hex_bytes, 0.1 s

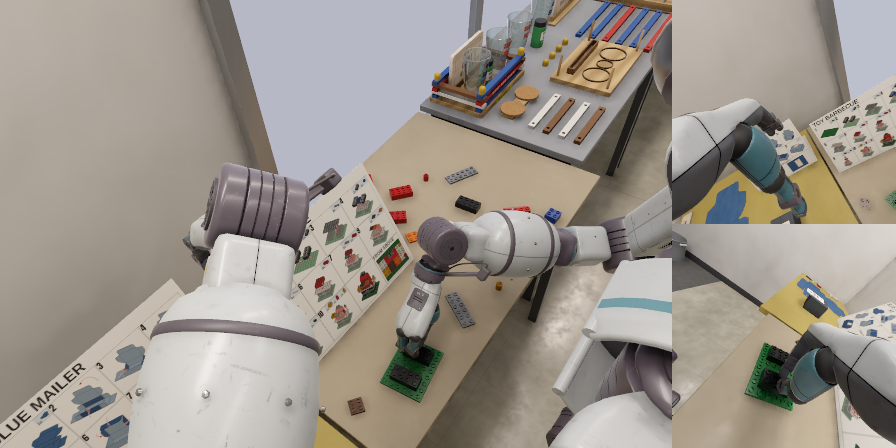R 54 1007 535, -4 100 -5, -61 -7 -79, 0, tips 20 50 151, 24 72 155, 9 54 85. L -192 547 408, -1 100 0, 77 0 -64, 119, tips 22 14 152, 30 -130 154, 6 -130 154. Base. Camera 1052, -9 74 67, 99 12 0

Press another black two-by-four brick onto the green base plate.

8087FA7CC800800800FF580280E80C8037F38028008017EC800800800800800800000800800800800800800800800800800800800
